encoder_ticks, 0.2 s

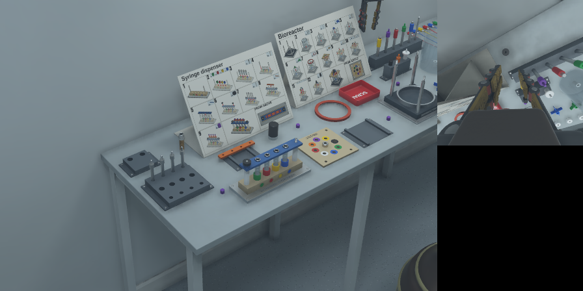R joints 4 39 18 62 1 60 18, 775 -50 174, 2 1 -100, -38 -92 -2, 38. Torso joints 271. Base. Camera -1010 1928 1460, 67 -45 -59, -57 -82 -1
2097,2487,2253,2750,2061,2731,2247,38,271,0,0,2048

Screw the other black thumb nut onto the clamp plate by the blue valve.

2098,2521,2250,2723,2066,2723,2135,38,271,0,0,2048
